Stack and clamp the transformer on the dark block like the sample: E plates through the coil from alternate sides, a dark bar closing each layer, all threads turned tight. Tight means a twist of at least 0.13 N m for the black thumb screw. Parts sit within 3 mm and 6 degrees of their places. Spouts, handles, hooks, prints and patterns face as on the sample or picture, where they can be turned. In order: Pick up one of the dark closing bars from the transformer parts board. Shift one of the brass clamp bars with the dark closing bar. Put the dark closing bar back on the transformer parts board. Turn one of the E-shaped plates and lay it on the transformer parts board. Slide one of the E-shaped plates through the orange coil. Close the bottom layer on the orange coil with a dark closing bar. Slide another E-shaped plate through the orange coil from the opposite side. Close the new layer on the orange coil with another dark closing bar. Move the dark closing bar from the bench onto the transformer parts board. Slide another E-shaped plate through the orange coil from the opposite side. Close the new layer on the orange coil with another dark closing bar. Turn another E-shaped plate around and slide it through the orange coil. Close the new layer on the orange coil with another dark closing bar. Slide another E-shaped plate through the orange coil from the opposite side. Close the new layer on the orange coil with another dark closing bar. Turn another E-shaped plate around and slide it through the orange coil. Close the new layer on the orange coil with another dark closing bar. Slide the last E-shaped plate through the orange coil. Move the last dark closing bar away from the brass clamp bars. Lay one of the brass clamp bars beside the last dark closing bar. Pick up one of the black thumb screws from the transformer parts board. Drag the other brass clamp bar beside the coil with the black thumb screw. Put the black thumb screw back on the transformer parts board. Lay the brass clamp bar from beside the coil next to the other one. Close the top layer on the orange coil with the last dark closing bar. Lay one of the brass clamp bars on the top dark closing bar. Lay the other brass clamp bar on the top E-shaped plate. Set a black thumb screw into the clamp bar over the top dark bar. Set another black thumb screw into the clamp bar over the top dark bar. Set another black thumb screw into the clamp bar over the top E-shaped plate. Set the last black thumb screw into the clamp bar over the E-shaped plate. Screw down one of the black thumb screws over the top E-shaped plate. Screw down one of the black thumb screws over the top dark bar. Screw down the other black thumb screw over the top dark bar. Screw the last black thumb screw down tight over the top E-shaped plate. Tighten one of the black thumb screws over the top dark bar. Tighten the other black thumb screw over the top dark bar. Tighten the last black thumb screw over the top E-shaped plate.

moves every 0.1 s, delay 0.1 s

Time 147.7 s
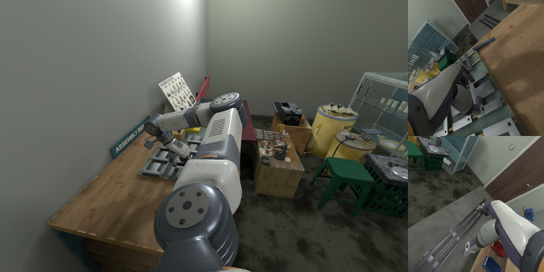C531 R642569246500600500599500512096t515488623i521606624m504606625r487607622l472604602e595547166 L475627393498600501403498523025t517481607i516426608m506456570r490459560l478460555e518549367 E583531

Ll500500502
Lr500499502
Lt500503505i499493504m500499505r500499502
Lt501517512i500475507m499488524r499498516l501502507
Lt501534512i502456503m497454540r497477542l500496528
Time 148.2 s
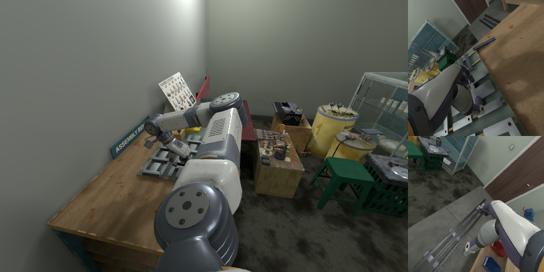C531 R642569246500600500599500512096t515488623i521606624m504606625r487607622l472604602e595547166 L475627393498600501403498523026t516481608i516425609m506456575r490460564l478460558e518549367 E583531

Lt499546499i504457496m498423530r496434546l495463546
Lt498539488i505472493m499425509r498419526l489422526
Lt497523487i503486494m500454493r500437501l489423500
Lt499508492i502494497l496452481
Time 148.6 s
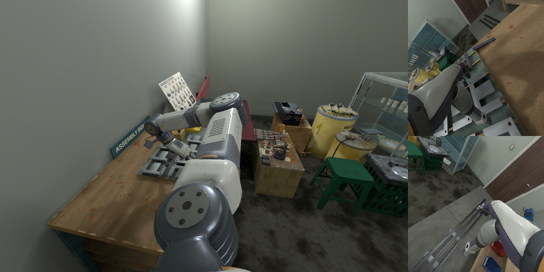C531 R642569246500600500599500512096t515488623i521606624m504606625r487607622l472604602e595547166 L475627393498600501403498523096t516528615i519376610m504386615r486404616l472427607e518549367 E583531

Lt500502497r501486493l501483485
L499499500t501497503i500505505m500506505r500501503l504505505
L499495503500496500500t500488509i500512510m500512510r500508508l504508508e498495500
L498492506499490500500m500512509r500511509l502510509e495490500
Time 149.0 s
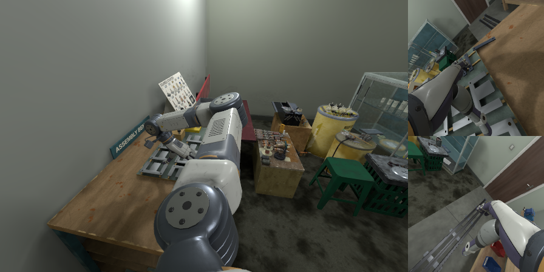C531 R642569246500600500599500512096t515488623i521606624m504606625r487607622l472604602e595547166 L475626393498600501403498523096t515535607i521371608m504371609r488373607l470379588e518549367 E583531

L496493511498482500500t500489508i500512509m500512509r500512508l501511509e492492501
L494496515498475500500t500494504i500512508m500512508r500512507l500511507
L493498518498470499500i500512507m500512506r500512505l500510507
L493500520498467499500t500497501i500515505m500513503r500511503l500508505
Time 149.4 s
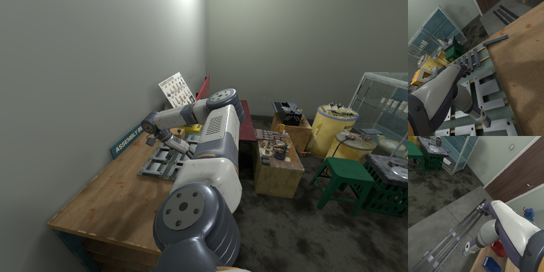C531 R642569246500600500599500512096t515488623i521606624m504606625r487607622l472604602e595547166 L473624397498600498400498499096t515522618i521386620m504387622r488388619l472394601e515547368 E583531

L493500521497466499500t500495503i500513503m500512501r500510501
L492500521497466498500t500492504m500507500
L492500520498466498500t500492504m500505500r500504500
L492500520499466498500t500488503r500502500
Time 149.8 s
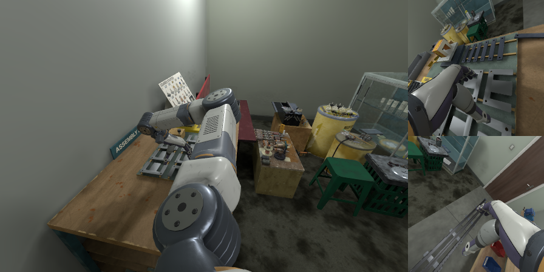C531 R642569246500600500599500512096t515488623i521606624m504606625r487607622l472604602e595547166 L470624405502600493412499452096t515516621i521403625m504401625r488401621l472402606e513547368 E583531

L493500521499466498500t500489502l500501500
L492500520499466498500t500497501i500502500m500501500
L492500520499466497500t500494502i500505500m500503500
L493500520499466497500t500498500i501500500m500500501
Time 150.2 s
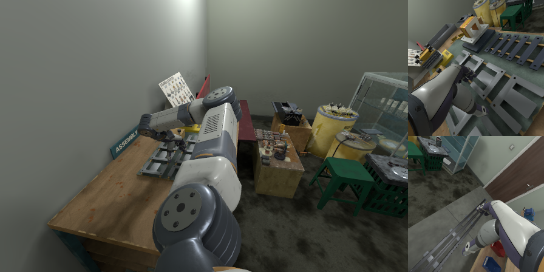C531 R642569246500600500599500512096t515488623i521606624m504606625r487607622l472604602e595547166 L467624414509599494446499416086t515505624i521404625m504404625r488403621l472403606e514545368 E583531

L493500520500466497500i500498500
L493500520500465498500
L492500519501466498500
L493500520501466498500
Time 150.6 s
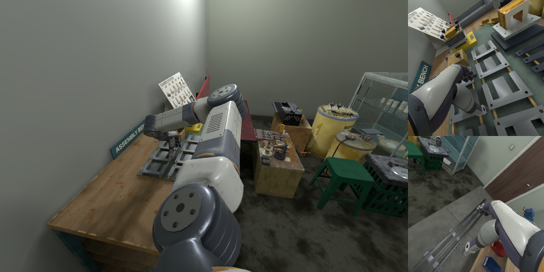C531 R642569246500600500599500512096t515488623i521606624m504606625r487607622l472604602e595547166 L464624423516599499493500400084t515502624i521404625m504404626r488403621l472403606e517543367 E583531

L493501519501466498500e509492496
L493500520502465498500e510494496
L493500519502465498500e512499496
L494500519502467498500
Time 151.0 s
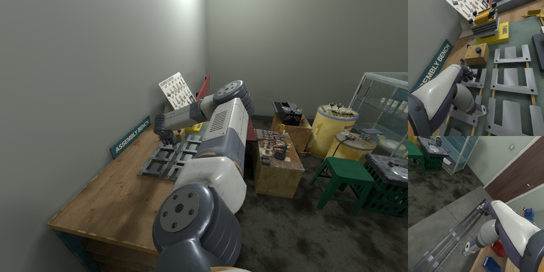C531 R642569246500600500599500512096t515488623i521606624m504606625r487607622l472604602e595547166 L461624431517598509542501409084t515503624i521403625m504404626r488403621l472403606e522541365 E583531

L495501517502470498500
L495500516502473499500
L496500514502475499500
L496500513502477500500
